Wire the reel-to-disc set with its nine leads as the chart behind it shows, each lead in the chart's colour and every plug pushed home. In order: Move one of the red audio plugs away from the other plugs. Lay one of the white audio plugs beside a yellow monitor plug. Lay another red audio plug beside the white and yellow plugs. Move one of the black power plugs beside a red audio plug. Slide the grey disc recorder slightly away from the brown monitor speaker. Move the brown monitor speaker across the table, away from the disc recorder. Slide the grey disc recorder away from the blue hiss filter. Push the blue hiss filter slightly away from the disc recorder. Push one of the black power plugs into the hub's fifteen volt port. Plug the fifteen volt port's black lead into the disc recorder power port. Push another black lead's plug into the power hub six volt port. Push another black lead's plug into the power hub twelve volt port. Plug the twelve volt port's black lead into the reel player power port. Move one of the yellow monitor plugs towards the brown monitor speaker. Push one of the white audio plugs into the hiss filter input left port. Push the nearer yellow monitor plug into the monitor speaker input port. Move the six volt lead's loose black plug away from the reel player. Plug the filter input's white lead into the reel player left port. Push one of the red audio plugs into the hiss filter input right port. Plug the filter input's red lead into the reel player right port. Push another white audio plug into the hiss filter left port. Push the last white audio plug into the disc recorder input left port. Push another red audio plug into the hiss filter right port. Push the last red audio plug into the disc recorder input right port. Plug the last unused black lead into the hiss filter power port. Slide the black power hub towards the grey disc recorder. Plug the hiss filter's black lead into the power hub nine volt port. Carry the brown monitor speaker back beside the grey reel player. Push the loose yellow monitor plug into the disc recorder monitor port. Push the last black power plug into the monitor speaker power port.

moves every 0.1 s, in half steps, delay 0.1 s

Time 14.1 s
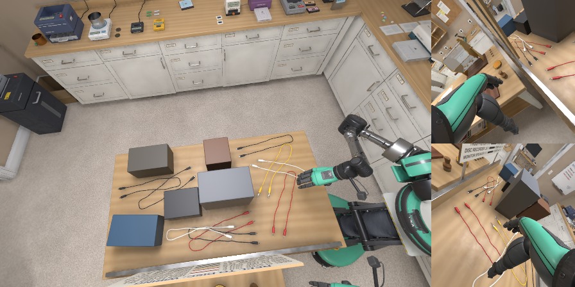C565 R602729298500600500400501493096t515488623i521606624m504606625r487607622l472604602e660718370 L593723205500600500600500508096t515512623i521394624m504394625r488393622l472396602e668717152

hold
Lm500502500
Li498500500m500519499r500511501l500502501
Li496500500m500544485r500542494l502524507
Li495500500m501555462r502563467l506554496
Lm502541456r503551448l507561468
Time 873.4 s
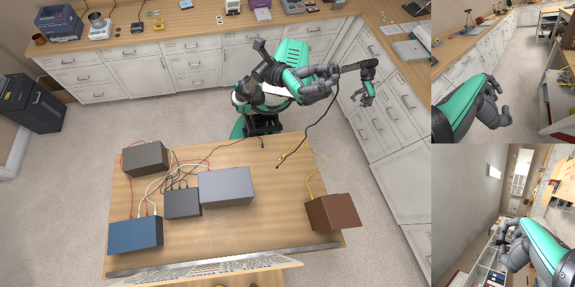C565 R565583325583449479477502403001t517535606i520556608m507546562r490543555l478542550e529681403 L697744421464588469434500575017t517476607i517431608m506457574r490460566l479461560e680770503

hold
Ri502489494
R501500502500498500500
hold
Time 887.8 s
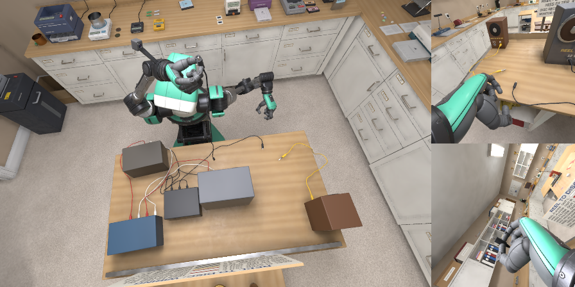C565 R491595347592462504505500400001t518535606i519556608m507546562r490543555l478542550e398682386 L557744404464588469434500575017t517476607i517431608m506457574r490460566l479461560e541770485

R541528508500496504500e506500504
R537530505498496505500e505502502
R534530507499496507500e502502495
R521536508501498506500e486506484
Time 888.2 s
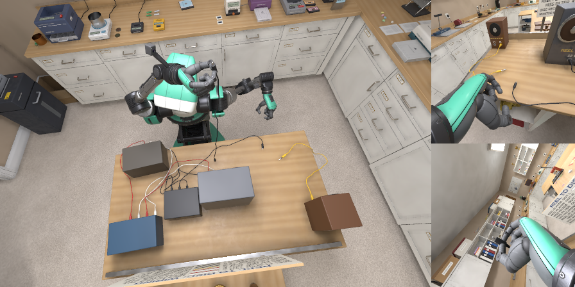C565 R499601349593465507507500400001t518535606i519556608m507546562r490543555l478542550e399682387 L557744404464588469434500575017t517476607i517431608m506457574r490460566l479461560e541770485

R507538512500500504500e471506478
R494546511500502504500t500511494i503488492e459512472
R488546512499502507500e459514470
R488546512499502507500t500514492i503486490e460516469
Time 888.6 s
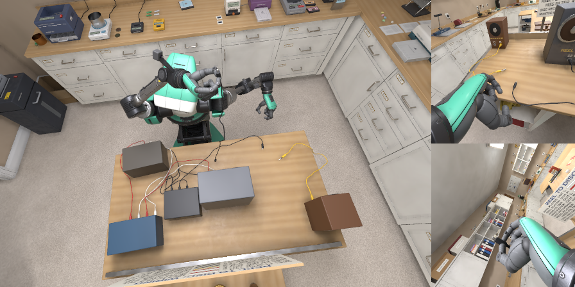C565 R500612351595469506507500400001t518535606i518556608m507546562r490543555l478542550e392685381 L557744404464588469434500575017t517476607i517431608m506457574r490460566l479461560e541770485

R487546515501502506500t501516491i504484489r500500501e465518470
R483548516501504506500t501519489i504482487e465522470
R477550517499504507500t502521487i505480484e466526467
R470548522499504507500t503523485i506478482e463526470
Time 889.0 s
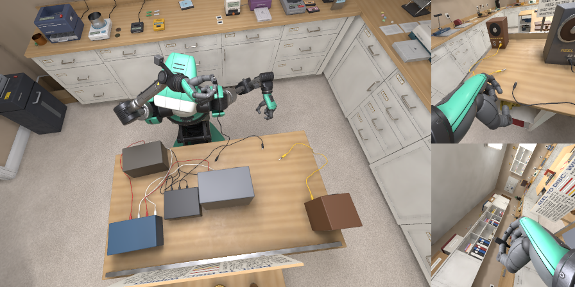C565 R497621354596473504504500400001t517535606i519556608m507546562r490543556l478542550e386688377 L557744404464588469434500576017t517476607i517431608m506457574r490460566l479461560e541770485

R463550525501506506500t503524484i505477481e462528473
R460550528501506506500e467532471
R462550528499506507500e473536468
R461548526499506507500e471528478
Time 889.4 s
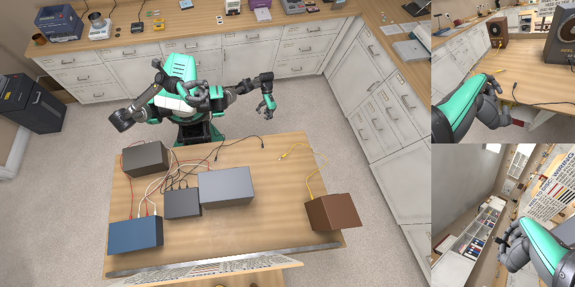C565 R489632359597477500500500400000t518535606i519556608m507546562r490543556l478542550e378694370 L557744404464588469434500575017t517476607i517431608m506457574r490460566l479461560e541770485

R461550526501506508500e461518491
R458550525501506508500
R457552521500506509500
R453556507500506511500
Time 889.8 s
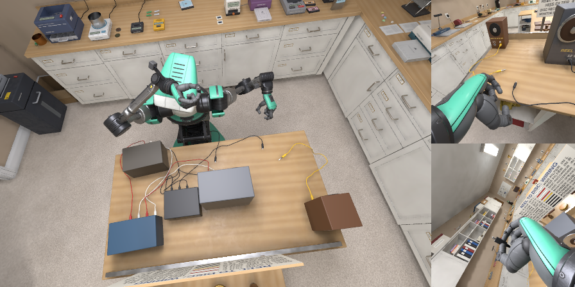C565 R480642364598481495495500400000t518535606i519556608m507546562r490543556l478542550e371698367 L557744404464588469434500576017t517476607i517431608m506457574r490460566l479461560e541770485

R447558495501508513500
R442560486501508513500e437528506
R438560483502508514500e432530510
R438560483502508514500e435534511
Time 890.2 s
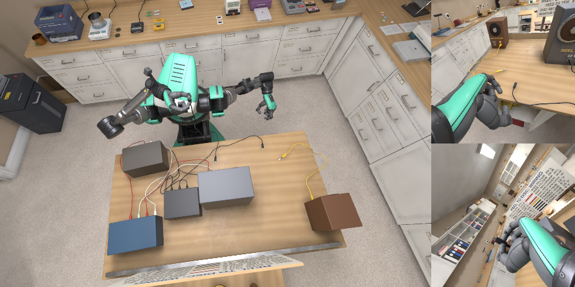C565 R469655362599489490490500401000t518536606i519556608m507546562r490543556l478542550e359704367 L557744404464588469434500576017t517476607i517431608m506457574r490460566l479461560e541770485

R440560483502508514500e441538510
R442560482502508514500e441538515
R444556483501508513500e443536520
R456542489502508510500
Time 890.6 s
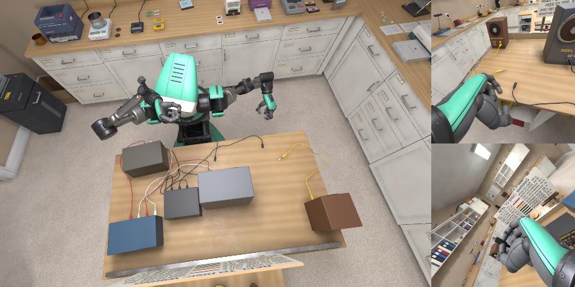C565 R456668358599499484484500401000t518536606i519556608m507546562r490543556l478542550e346712370 L557744404464588469434500576017t517476607i517431608m506457574r490460566l479461560e541770485

R473530492501504508500
R488514497
R497506497501500502500t502520487i504480484r500501499
Rt502516491i504483488m500500499r500501498l500501499
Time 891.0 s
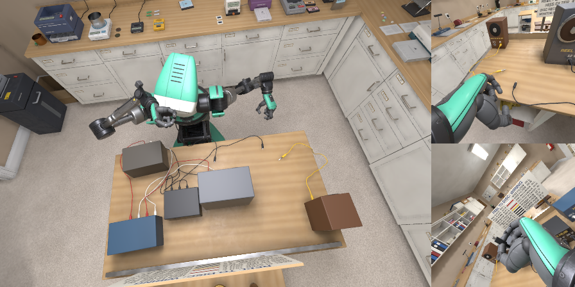C565 R451674357598504481481500402000t518535606i519556608m507546562r490543556l478542550e339716372 L557744404464588469434500575017t517476607i517431608m506457574r490460566l479461560e541770485

Rt501511494i502487491
Ri503488492
Rr500500501l501500501
hold
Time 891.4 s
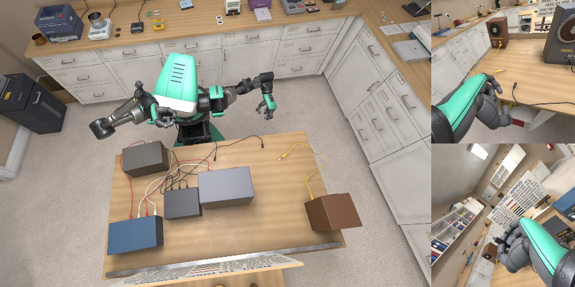C565 R451674356598504481481500402001t517535606i518556608m507546561r490544555l477542550e339716372 L557744404464588469434500575017t517476607i517431608m506457574r490460566l479461560e541770485

hold
hold
hold
hold
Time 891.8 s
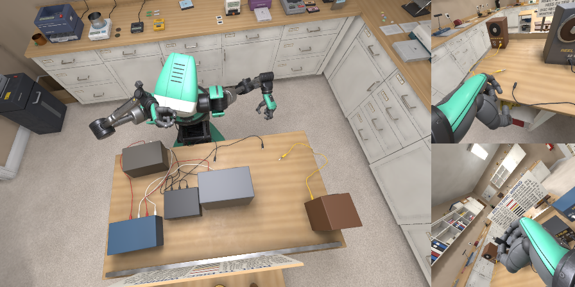C565 R451674356598504481481500402001t517535606i518556608m507546561r490544556l478542550e339716372 L557744404464588469434500575017t517476607i517431608m506457574r490460566l479461560e541770485

hold
hold
Rt501511495m500500501
hold
hold
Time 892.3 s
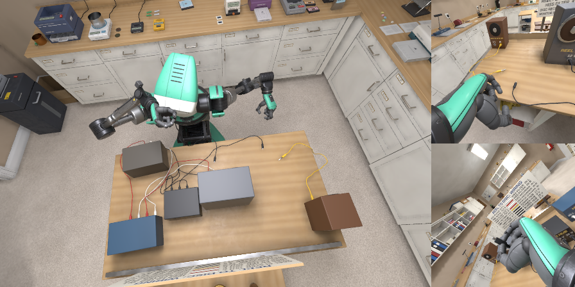C565 R451674357598504481481500402001t517535606i519556608m507546562r490544556l478542550e339716372 L557744404464588469434500575017t517476607i517431608m506457574r490460566l479461560e541770485

hold
hold
hold
R490506493501504502500
R481516482503506507500
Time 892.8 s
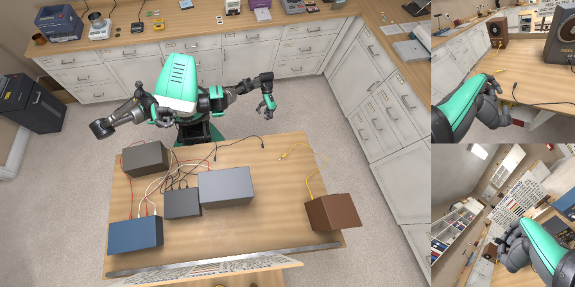C565 R450675356598504480480500402001t517535606i519556608m507546562r490544556l478542550e339717373 L557744404464588469434500575017t517476607i517431608m506457574r490460566l479461560e541770485

R468530466506510513500
R457540456507514516500
R449548448508518518500
R448550446511518519500
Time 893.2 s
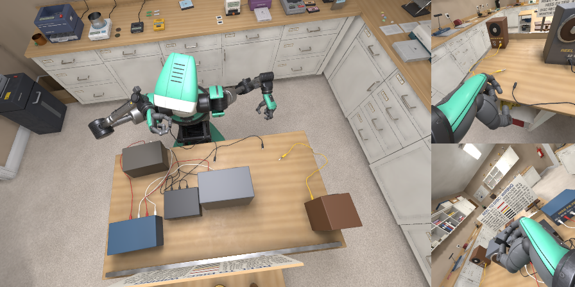C565 R442683347595516472471502404001t517535606i519556608m507546562r490544556l478542550e333721375 L557744404464588469434500576017t517476607i517431608m506457574r490460566l479461560e541770485

R448550446511518519500t502512493i503487491e476514524
R450548446512518519500t502515492i503485489
R448548446512518519500t502517490i504483487
R447550444512518519500t502518489i504482486
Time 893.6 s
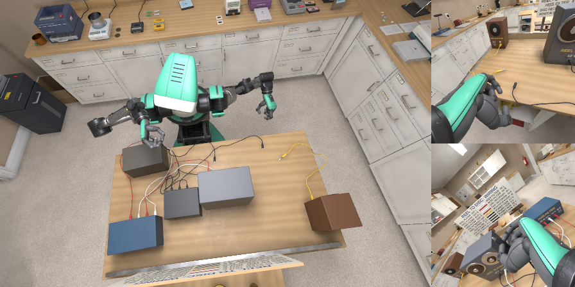C565 R431694335587531462459505409001t517535606i519556608m507546562r490544556l478542550e328725379 L557744404464588469434500575017t517476607i517431608m506457574r490460566l479461560e541770485

R447550444512518519500t502516491i503484488
R448550446514518518500t503518489i504482486
R447550449516520517500t503521487i505480484
R445552450516520517500t503523485i505478482
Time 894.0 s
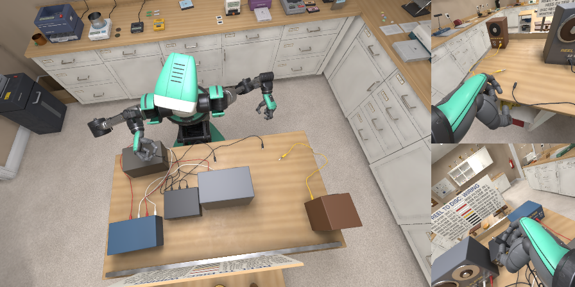C565 R421704325579544456448508415001t518535606i519556608m507546562r490544556l478542550e326727381 L557744404464588469434500575017t517476607i517431608m506457574r490460566l479461560e541770485

R446552452515522515500t503524484
R446552452515522515500t503522486i505479483
R446552452517522514500t503524484i505477481e500504500
R446552452519522514500t503522486i505479483e498502501
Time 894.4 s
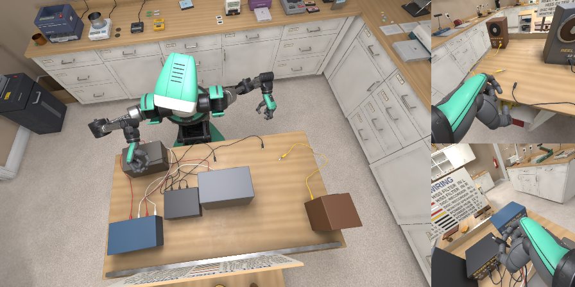C565 R409716315566557451435510425001t518535606i519556608m507546562r490544556l478542550e325730381 L557744404464588469434500575017t517476607i517431608m506457574r490460566l479461560e541770485

R444552452518522512500t503524484i505477481
R444552452518522512500
R444552452518522512500t503522486i505478483
R445554454519520509500t502518489i504482486
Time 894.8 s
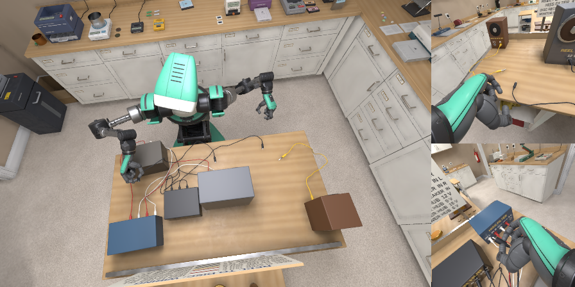C565 R397727304553569450423514437001t518535606i519556608m507546562r490544556l478542550e325731381 L557744404464588469434500575017t517476607i517431608m506457574r490460566l479461560e541770485

R442554458519520509500t502514492i503485489m500500499r500500499
R439554461518520507500t501511495i502488492
R438556464518518507500
R437556462519518505500t501513493i502487491m500500501
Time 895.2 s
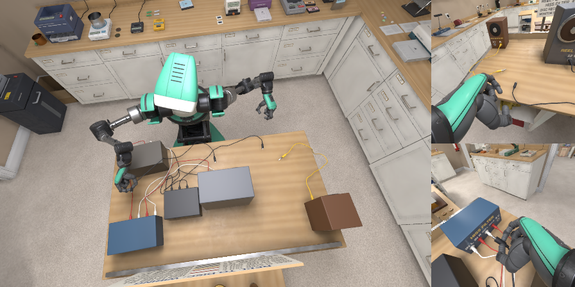C565 R385739296542578454415517451002t519534607i521556608m507546562r490544555l478542550e326733379 L557744404464588469434500575017t517476607i517431608m506457574r490460566l479461560e541770485

R437556460519518505500t501516491i500485489e504502494
R440558463519518505500t502512494i500489492
R444558466519516503500t502513493i502487491
R448560466520516500500i503488492
